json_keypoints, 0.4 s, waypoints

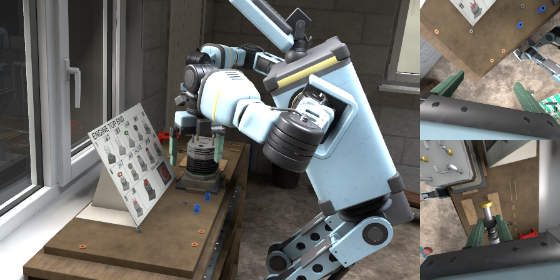R 488 -207 233, 1 1 -100, 100 1 1, 27. L 349 391 273, 1 -1 -100, -82 -57 -1, 110. Base. Camera 128 1473 665, 16 -94 -29, -98 -19 7
{"right": {"points": [486.8, -207.4, 352.5, 464.5, -206.9, 232.3, 511.5, -206.4, 232.7]}, "left": {"points": [347.6, 391.9, 392.8, 295.7, 354.0, 272.4, 402.7, 427.8, 273.2]}, "base": [0.0, 0.0, 0.000]}

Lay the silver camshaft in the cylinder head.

{"right": {"points": [440.3, -133.9, 386.4, 432.4, -132.8, 266.3, 452.4, -132.6, 266.6]}, "left": {"points": [347.4, 391.7, 392.8, 295.6, 353.8, 272.4, 402.5, 427.6, 273.2]}}
